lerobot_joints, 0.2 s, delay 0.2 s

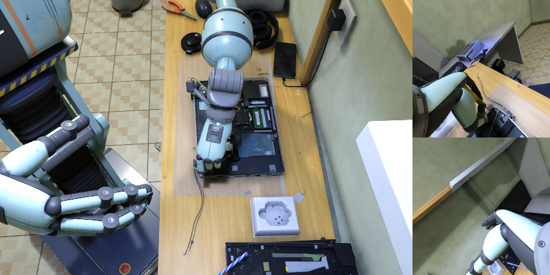R joints 63 36 -30 127 -118 72 -74, 505 -37 492, 7 94 -32, 99 -10 -8, 96, tips 15 -12 123, 21 106 124, 4 106 125, -13 107 122. L joints 44 65 -63 119 74 -49 -14, 438 206 75, -1 1 -100, -48 88 1, 1, tips 18 -34 106, 19 -56 108, 7 -45 63, -10 -43 56. Torso joints 488. Camera 707 -103 814, -36 41 -84, 74 67 1
{"right_j1.pos": 62.9, "right_j2.pos": 36.2, "right_j3.pos": -29.7, "right_j4.pos": 126.6, "right_j5.pos": -118.1, "right_j6.pos": 71.7, "right_j7.pos": -74.0, "right_grip.pos": 100, "right_thumb_x.pos": 14.9, "right_thumb_y.pos": -12.0, "right_thumb_z.pos": 123.1, "right_index_x.pos": 21.1, "right_index_y.pos": 105.6, "right_index_z.pos": 124.2, "right_middle_x.pos": 3.9, "right_middle_y.pos": 106.3, "right_middle_z.pos": 125.3, "right_ring_x.pos": -12.5, "right_ring_y.pos": 106.7, "right_ring_z.pos": 121.6, "left_j1.pos": 44.2, "left_j2.pos": 64.7, "left_j3.pos": -63.2, "left_j4.pos": 119.3, "left_j5.pos": 74.2, "left_j6.pos": -49.4, "left_j7.pos": -13.9, "left_grip.pos": 1, "left_thumb_x.pos": 17.6, "left_thumb_y.pos": -34.4, "left_thumb_z.pos": 105.9, "left_index_x.pos": 19.4, "left_index_y.pos": -55.5, "left_index_z.pos": 107.6, "left_middle_x.pos": 6.5, "left_middle_y.pos": -44.7, "left_middle_z.pos": 62.7, "left_ring_x.pos": -10.0, "left_ring_y.pos": -43.1, "left_ring_z.pos": 56.0, "t1.pos": 488.1}

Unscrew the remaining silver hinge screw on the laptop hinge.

{"right_j1.pos": 62.9, "right_j2.pos": 36.1, "right_j3.pos": -29.8, "right_j4.pos": 126.5, "right_j5.pos": -118.1, "right_j6.pos": 71.7, "right_j7.pos": -74.0, "right_grip.pos": 100, "right_thumb_x.pos": 14.9, "right_thumb_y.pos": -12.0, "right_thumb_z.pos": 123.1, "right_index_x.pos": 21.1, "right_index_y.pos": 105.6, "right_index_z.pos": 124.3, "right_middle_x.pos": 3.9, "right_middle_y.pos": 106.3, "right_middle_z.pos": 125.3, "right_ring_x.pos": -12.6, "right_ring_y.pos": 106.7, "right_ring_z.pos": 121.6, "left_j1.pos": 35.6, "left_j2.pos": 63.0, "left_j3.pos": -58.5, "left_j4.pos": 129.4, "left_j5.pos": 36.9, "left_j6.pos": -60.4, "left_j7.pos": 42.3, "left_grip.pos": 0, "left_thumb_x.pos": 18.1, "left_thumb_y.pos": -38.9, "left_thumb_z.pos": 103.4, "left_index_x.pos": 20.2, "left_index_y.pos": -49.5, "left_index_z.pos": 104.5, "left_middle_x.pos": 6.5, "left_middle_y.pos": -44.2, "left_middle_z.pos": 62.9, "left_ring_x.pos": -10.0, "left_ring_y.pos": -43.2, "left_ring_z.pos": 56.0, "t1.pos": 488.0}
